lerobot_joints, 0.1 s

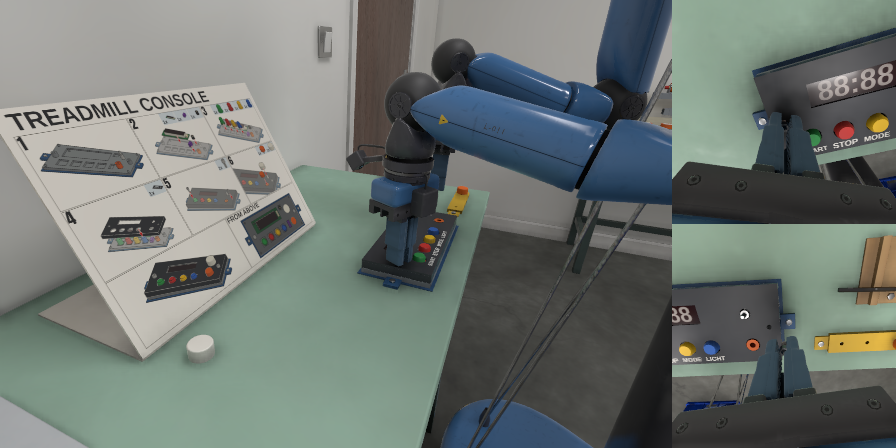R joints -26 -9 118 0 -109 -162, 341 -88 86, 0 0 -100, 13 -99 0, 9. L joints -13 -13 113 0 -101 167, 348 152 41, 0 0 -100, -45 -90 0, 9. Torso joints 791. Base. Camera 223 675 328, 37 -83 -41, -91 -41 2
{"right_j1.pos": -26.2, "right_j2.pos": -9.4, "right_j3.pos": 118.4, "right_j4.pos": -0.2, "right_j5.pos": -108.9, "right_j6.pos": -161.6, "right_grip.pos": 9, "left_j1.pos": -13.5, "left_j2.pos": -12.8, "left_j3.pos": 113.3, "left_j4.pos": 0.0, "left_j5.pos": -100.5, "left_j6.pos": 167.0, "left_grip.pos": 9, "t1.pos": 790.7, "forward.pos": 0.0, "left.pos": 0.0, "turn_left.pos": 0.0}

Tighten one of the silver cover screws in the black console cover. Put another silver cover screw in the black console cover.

{"right_j1.pos": -28.7, "right_j2.pos": -7.7, "right_j3.pos": 113.6, "right_j4.pos": -0.2, "right_j5.pos": -105.9, "right_j6.pos": -166.5, "right_grip.pos": 0, "left_j1.pos": -13.5, "left_j2.pos": -12.8, "left_j3.pos": 113.3, "left_j4.pos": -0.1, "left_j5.pos": -100.5, "left_j6.pos": 167.0, "left_grip.pos": 0, "t1.pos": 790.8, "forward.pos": -0.1, "left.pos": 0.0, "turn_left.pos": 0.0}
